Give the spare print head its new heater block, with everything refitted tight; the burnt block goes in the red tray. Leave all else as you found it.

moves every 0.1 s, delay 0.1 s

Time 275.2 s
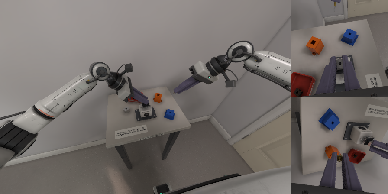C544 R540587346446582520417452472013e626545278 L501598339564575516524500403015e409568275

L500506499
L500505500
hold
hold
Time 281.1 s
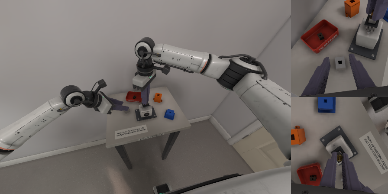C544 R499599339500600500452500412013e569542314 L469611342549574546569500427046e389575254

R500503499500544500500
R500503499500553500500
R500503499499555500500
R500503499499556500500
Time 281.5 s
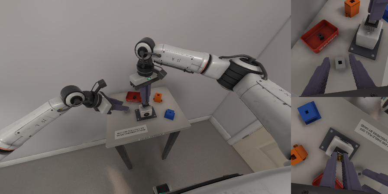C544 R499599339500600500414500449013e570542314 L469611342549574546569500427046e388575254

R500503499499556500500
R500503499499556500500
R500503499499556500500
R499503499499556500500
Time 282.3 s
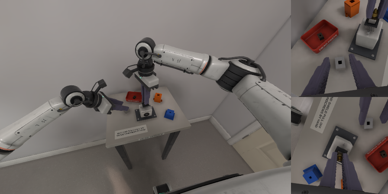C544 R499599339500600500458500591013e570544314 L469611342549574546569500427046e388575255

R499503500500556500500
R499503500500556499500
R499503500499556500500
R499503500500556500500
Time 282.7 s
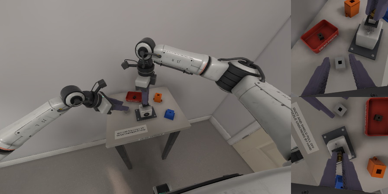C544 R499599339500600500538500593013e569544314 L469611342549574546569500427046e388575255

R499503500500556500500
R499502500500556500500
R499502500500556500500
R499502500500555500500
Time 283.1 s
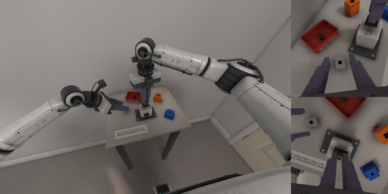C544 R499599339500600500594500534013e569545314 L469611342549574546569500427046e388575255

R499502500499555500500
R500502500499556500500
R500502500500556499500
R500502500500556499500
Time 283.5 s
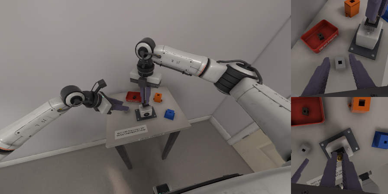C544 R499599339499600499589500454013e569546314 L469611342549574546569500427046e389575254

R500502500500556500500e502495500
R500502500499556500500
R500502500499552500500
R500502500500532499500
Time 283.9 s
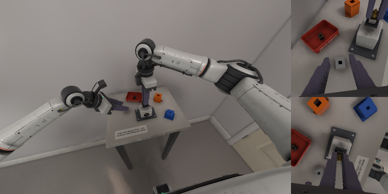C544 R499600339499600500526500403013e569546314 L469612342549574546569500427046e389575254

R500502500500512500500
hold
hold
R500501500500499500510
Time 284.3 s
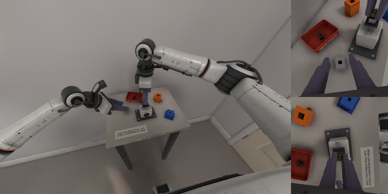C544 R499600339499600500496500400013e569546314 L469612342549574546569500427046e389575254

R500501500500496500508
R500501500500477500500
R500501500500456500500
R500500500500446500500
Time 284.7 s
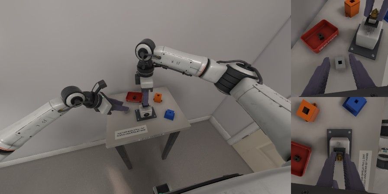C544 R499600339500600500519500402023e569546314 L469612342549574546569500427046e389575254

R500499500500445500500
R500500500500445500500
R500500500500445500500
R500500500500445501500
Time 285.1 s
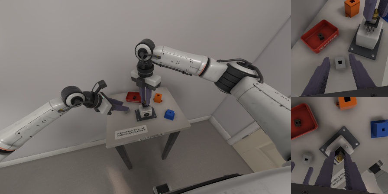C544 R499600339500600499585500448023e569545314 L469612342549574546569500427046e389575254

R500500500500445501500
R500500500500445500500
R500500500500445500500
R499500500500444501500
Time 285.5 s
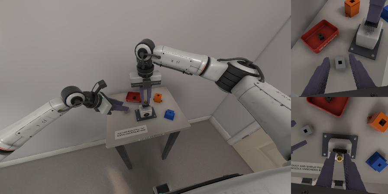C544 R499600339500600499596500528021e569544314 L469612342549574546569500427046e389575254

R500500500500445501500
R500500500500445501500
R500500500500445500500
R500500500500445500500
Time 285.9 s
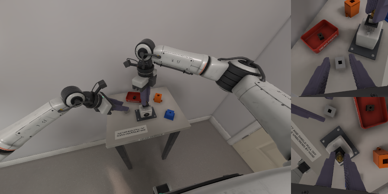C544 R499600339500600499544501590021e570544314 L469612342549574546569500427046e389575254

R500500500500445501500
R500500500500445501500
R501500500500445500500
R500500500500445500500
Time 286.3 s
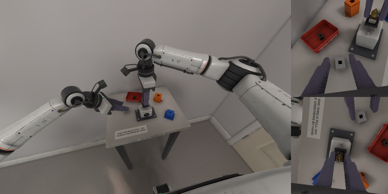C544 R499600339500600499464500593021e570543314 L469612342549574546569500427046e389575254

R500500500500445500500
R500500500500445501500
R500500500500445501500
R500500500500445500500
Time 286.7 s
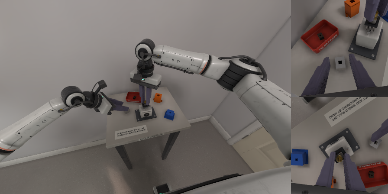C544 R499600339500600499407500536021e570543314 L469612342549574546569500427046e389575254

R500500500501445500500
R500500500500445500500
R500500501500445500500
R500500500500445501500
